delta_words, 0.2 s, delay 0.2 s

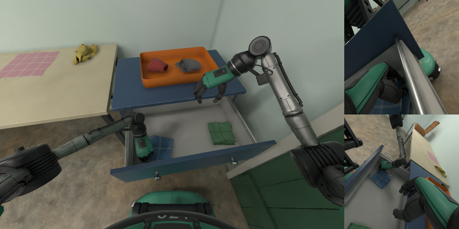R 142 374 341, -1 100 -1, -100 -1 0, 46, tips 15 17 125, 21 77 126, 4 77 125, -13 78 122, -28 79 109. L -145 654 209, -1 100 0, -29 0 96, 1, tips 16 -35 123, 16 -59 124, 6 -43 70, -10 -41 61, -21 -40 56. Base. Head 0 45. Camera 1254, 0 81 59, 100 0 0

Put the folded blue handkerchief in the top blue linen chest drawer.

R away 1 open 1t500500500i500500500m500500500r500500500l500500500 L left 1 down 3 tipaway 0 close 1t501488497i502512496m500499495r500499497l500499497
